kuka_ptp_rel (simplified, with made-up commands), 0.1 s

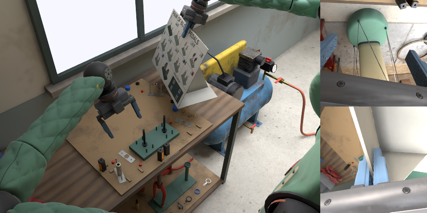R joints 111 63 -107 93 113 -72 57, 839 -436 379, 19 36 -91, -47 -78 -40, 3. L joints 96 40 -93 107 -66 88 -126, 687 83 300, -31 -15 -94, -18 -96 21, 110. Torso joints 635. Camera 86 550 1050, 51 -55 -66, -74 -67 -1

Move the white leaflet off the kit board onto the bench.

R: PTP_REL {A1 -1.11, A2 0.79, A3 0.52, A4 -2.07, A5 1.97, A6 -1.53, A7 -7.32}
R: GRIP(0.4)
